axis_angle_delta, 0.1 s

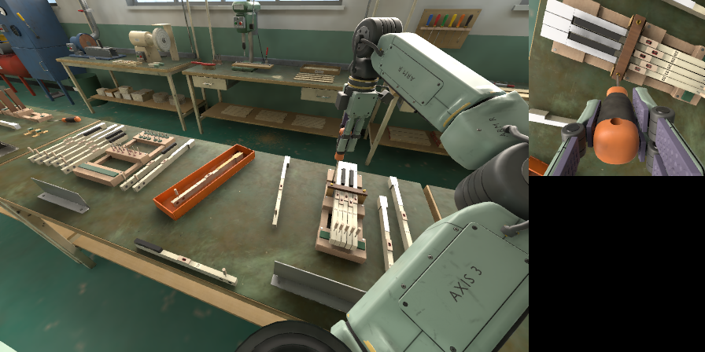R 776 -21 245, 0 0 -100, -93 -36 0, 31. Base. Camera 235 29 539, 71 26 -66, 34 -94 0

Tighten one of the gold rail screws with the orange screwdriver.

position: -0.2 0.0 0.0; rotation: 0.00 0.00 1.00 28.4; gripper: 2.1
